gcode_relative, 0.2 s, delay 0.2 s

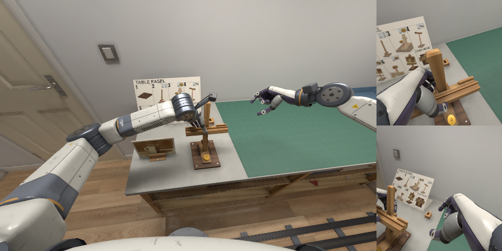R 575 -288 290, 10 54 -84, 94 22 25, 33, tips 15 13 124, 15 80 126, 6 43 74, -10 40 66, -21 39 60. L 539 -68 187, -13 -47 -87, -97 -12 21, 46, tips 15 -17 124, 21 -77 126, 4 -78 125, -12 -71 122, -28 -73 109. Base. Camera 131 2 630, 69 1 -72, 2 -100 0

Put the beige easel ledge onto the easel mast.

T1 G91 G1 X0.0 Y0.0 Z0.0 A0.0 B0.0 C0.0 S33.3
T2 G91 G1 X-3.5 Y0.0 Z-16.0 A0.0 B0.0 C0.0 S30.9
